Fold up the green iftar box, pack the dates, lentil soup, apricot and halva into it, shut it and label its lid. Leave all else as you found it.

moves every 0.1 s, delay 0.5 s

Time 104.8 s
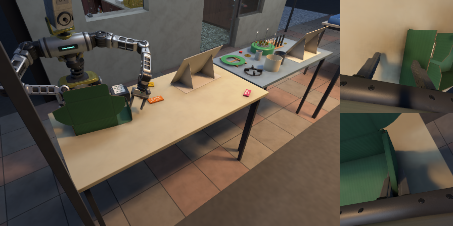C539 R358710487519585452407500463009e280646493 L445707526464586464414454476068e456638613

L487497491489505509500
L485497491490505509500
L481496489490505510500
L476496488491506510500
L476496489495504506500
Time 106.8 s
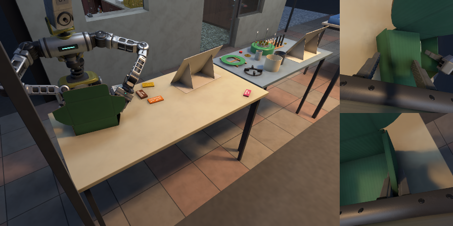C539 R358710487519585452407500463009e280646493 L416698511453567443419442499068e455640610

L500501499
hold
L500502499501499499500
L500504500502497495500
L500506501504495491489
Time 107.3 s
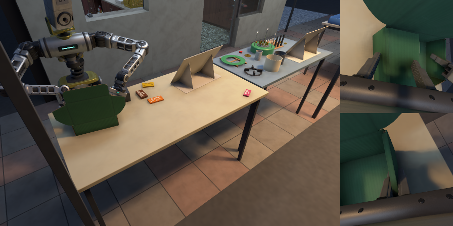C539 R358710487519585452407500463009e280646493 L410698509467576444412454490068e455636604

L500508501505494489500
L500508501505494488500e497497485
L500507501505494488500
L500507501505493489500
L501508502504494490500
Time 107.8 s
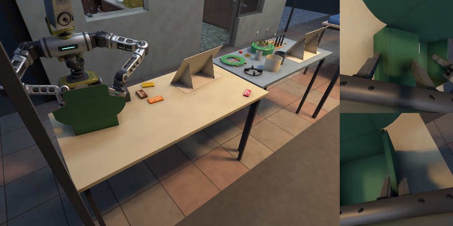C539 R358710487519585452407500463009e280646493 L410699509470578444411457487068e455636603

L502508502504495491488
L503508502504495492500
L503509502504496492497
L505511503503497493500
L507511502502497495490
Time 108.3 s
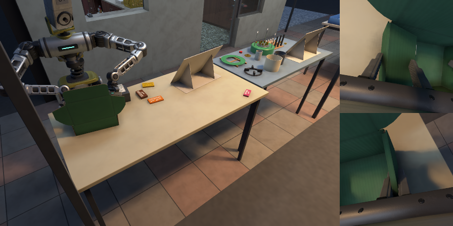C539 R358710487519585452407500463009e280646493 L410702510494586450406478473058e453635595

L511511500502497496487
L512510496502498497483
L510510496
R499506500502499501500 L506508498501499499497
L505506500500499498482
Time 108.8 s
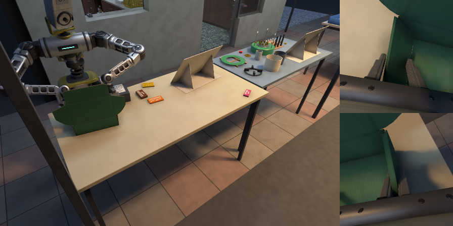C539 R358710487519585452407500463009e280646493 L412706512512589455407495465045e451637589

L504505500500500499500
hold
hold
hold
hold
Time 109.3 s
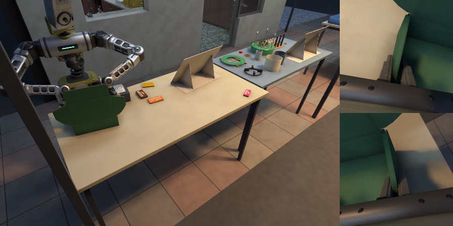C539 R358710487519586452407500464009e281646493 L415710511516589458408499462017e450639587

L501505497497498499508
L501507495493498497500
L502509494490499496508
L502511494490499496508
L502512494490499496500
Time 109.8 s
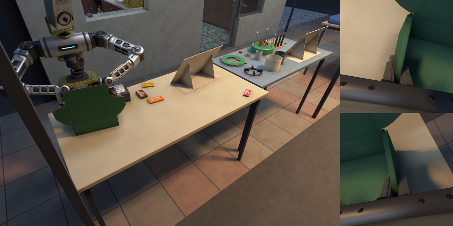C539 R358710487519586452407500463009e280646493 L416710511517589458407500463009e450639587

L502514495491500496508e498511502
L502515495491500496500
L502516495491500496500
L502517495
L501518496493500497500
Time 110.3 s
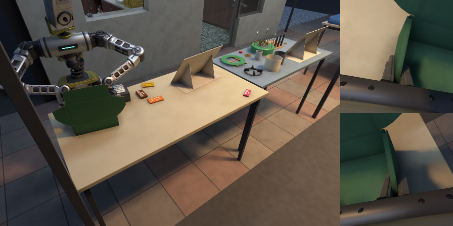C539 R358710487519586452407500463009e281646493 L416710510520585451408500462010e450641589

hold
hold
hold
hold
hold
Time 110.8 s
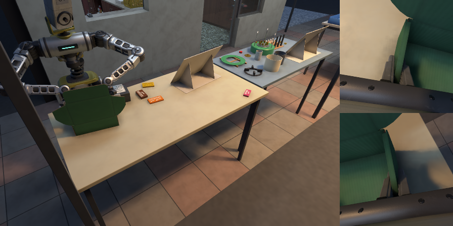C539 R358710487519586452407500463009e281646493 L416710510522582447408500462010e450641589

R501506499503498501500 L501515499501500500500
R502505498504498501521 L499511501507500503520
R501504499506498502500 L499507502509500503500
R500500501507499503500 L499500502507500503500
R499485504505499502500 L498484503503500502500
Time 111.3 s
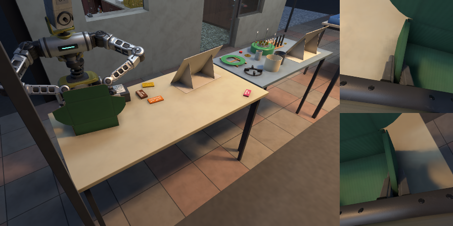C539 R358710487519586452407500463009e281646493 L416710510522582447408500462010e450641589

R498470508 L496470507501500501500
R497460509503500500500 L496460509501500500500e506477505
R497456508503500501500 L497456509503500501540
R497453505 L500454508503500501540
R497451501e496472496 L504454510501500501534
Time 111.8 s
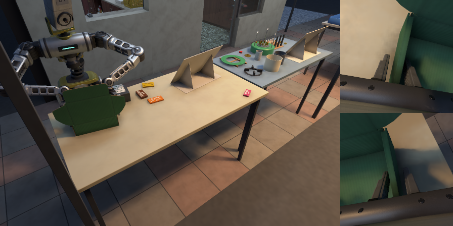C539 R358711487517589457407500462030e280645493 L416711511517590459408500462030e449639587

R494451498 L510461520501499501500
R490451496500499500500 L517472531501498502500
R485453493499499500500 L521487538502497503500
R480455491498499499500 L523499542502497503500
R474459489498498499500 L524507543502497503500
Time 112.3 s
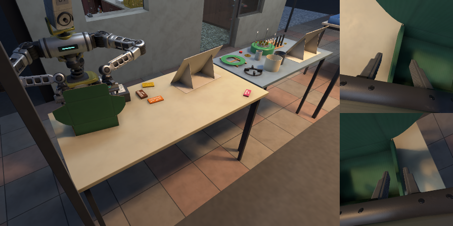C539 R356689491516591462408500462030e279635491 L414690515515591462408500462070e452628590

R471461488498498499500 L524510544502497503500
R470462487497498499500 L524510544503497503500
R469462487497498499500 L523511544503497503500
R469462487497498499500 L523511544503497503500
R469462487497498499500 L524510544502497503500
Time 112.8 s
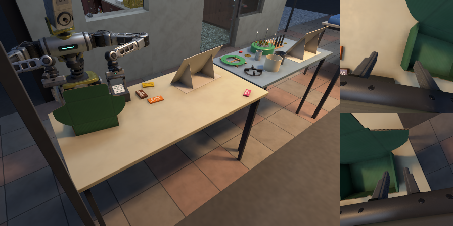C539 R350662488517590460408500460030e271622491 L423677533513593465409497458079e457623611

R469462487497499499500 L524511543502497503500
R470463487497499499500 L523513543503497502500e476500544
R475469489498499499500e483493512 L523518541503497502500e477502537
R482477492499499500500e488492509 L520524536502497502500
R490488496499499500500e494496505 L514527524
